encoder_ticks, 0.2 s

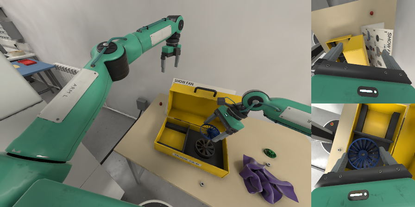R joints 89 59 -88 118 -70 72 -47, 485 -183 212, -10 46 -88, 97 22 1, 88. L joints 109 -1 -98 30 106 -102 -94, 772 53 393, 0 0 -100, 82 -58 0, 110. Torso joints 629. Base. Camera 140 15 630, 75 15 -64, 20 -98 0
3064,2723,1051,3392,1254,2863,1512,88,3291,2041,935,2394,3259,884,981,110,629,0,0,2048

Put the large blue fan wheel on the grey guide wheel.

3051,2803,1059,3397,1251,2871,1494,78,3291,2042,935,2393,3259,884,980,110,629,0,0,2048
